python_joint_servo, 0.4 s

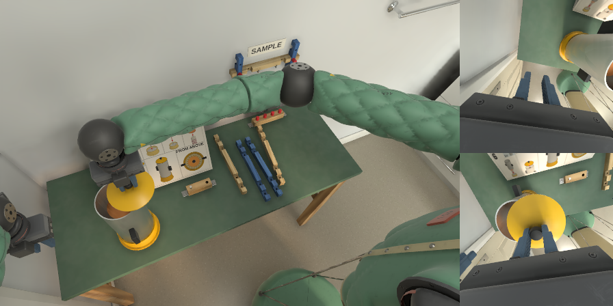R joints 75 -10 -81 76 -107 97 -82, 672 393 357, -1 0 -100, -23 -97 0, 23. L joints 55 80 -64 102 82 -83 8, 667 635 310, 0 0 -100, -23 -97 0, 24. Torso joints 903. Base. Camera 279 400 1051, 39 -36 -85, -60 -80 6
right.servo_j([1.310, -0.182, -1.420, 1.333, -1.872, 1.691, -1.435])
right.gripper.move(0.023)
left.servo_j([0.960, 1.401, -1.115, 1.787, 1.437, -1.441, 0.140])
left.gripper.move(0.024)
torso.move(0.903)
base.move(0.000, 0.000, 0.000)

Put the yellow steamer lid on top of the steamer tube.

right.servo_j([1.312, -0.189, -1.423, 1.322, -1.876, 1.686, -1.440])
right.gripper.move(0.000)
left.servo_j([0.959, 1.401, -1.115, 1.785, 1.438, -1.440, 0.138])
